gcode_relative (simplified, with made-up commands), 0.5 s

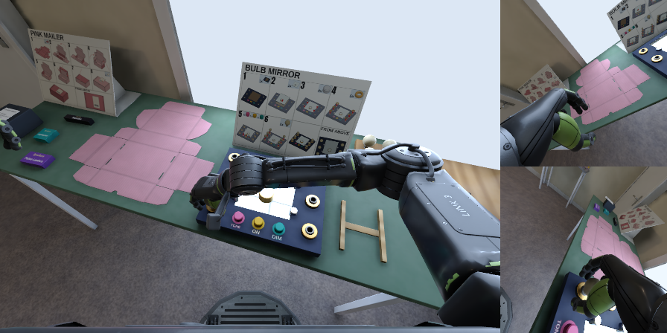R 364 109 85, -1 0 -100, 42 91 0, 45, tips 17 18 124, 23 77 125, 7 79 125, -10 40 66, -21 39 60. L 360 483 310, 1 -1 -100, -98 19 -1, 45, tips 15 -16 125, 24 -77 125, 6 -77 125, -10 -40 66, -22 -39 59. Base. Head 0 52. Camera 96 2 611, 62 0 -78, 0 -100 0

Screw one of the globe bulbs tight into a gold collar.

T1 G91 G1 X24.8 Y-0.1 Z0.0 A0.0 B0.0 C0.0 S41.2
T1 M100 (thumb) -1.2 3.7 -0.2
T1 M100 (index) 0.1 -2.4 0.1
T1 M100 (middle) 0.2 2.4 -0.2
T2 G91 G1 X0.7 Y0.5 Z-0.4 A0.0 B0.0 C0.0 S44.9
